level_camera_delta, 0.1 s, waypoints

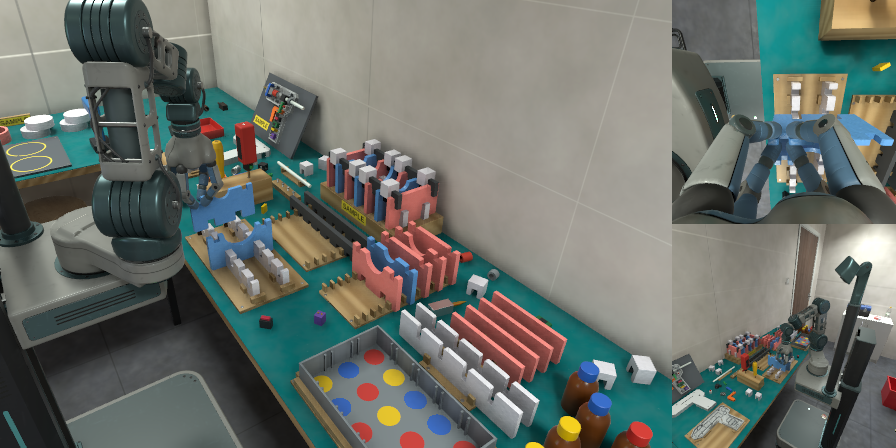R -312 554 997, 0 100 0, 98 0 -20, 15, tips 0 -17 156, 17 0 156, 0 17 156, -17 0 156. Base. Camera 699, 0 53 85, 100 -1 0

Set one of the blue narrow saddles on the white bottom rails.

R500499500500500500486t500504498i495499498m499494497r507500497 B500500500
